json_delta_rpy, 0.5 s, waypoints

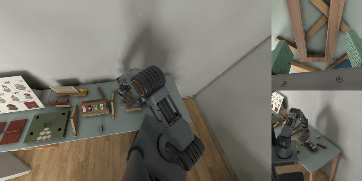R 308 425 63, -1 -1 -100, 96 -28 0, 91. Base. Head 24 61. Camera 0 193 775, 45 20 -87, 40 -92 0

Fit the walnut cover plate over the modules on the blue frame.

{"arm": {"position": {"x": 0.6, "y": 3.6, "z": -10.5}, "rotation": {"roll": -0.1, "pitch": 0.0, "yaw": -10.4}}, "base": {"forward": 0.1, "left": 0.0, "turn_left": 0.0}}
